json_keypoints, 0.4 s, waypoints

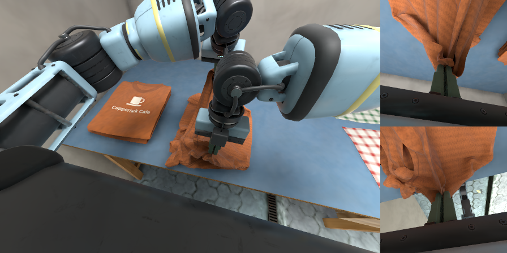R 368 -8 924, -14 0 -99, -1 -100 0, 3. L 636 25 999, 44 0 -90, 0 100 0, 3. Base. Head 14 54. Camera 200 18 1255, 56 14 -81, 25 -97 0
{"right": {"points": [385.4, -7.8, 1042.8, 368.2, 3.8, 924.1, 368.1, -19.0, 924.1]}, "left": {"points": [583.4, 25.3, 1107.1, 636.4, 36.7, 999.4, 636.3, 13.3, 999.4]}, "base": [0.0, 0.0, 0.000], "head": [0.250, 0.951]}

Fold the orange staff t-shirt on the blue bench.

{"right": {"points": [385.3, -5.3, 1042.8, 368.0, 5.3, 924.1, 367.9, -14.7, 924.0]}, "left": {"points": [583.4, 25.2, 1106.9, 636.4, 35.4, 999.3, 636.4, 14.6, 999.3]}, "base": [0.0, -1.1, 0.000], "head": [0.249, 0.948]}
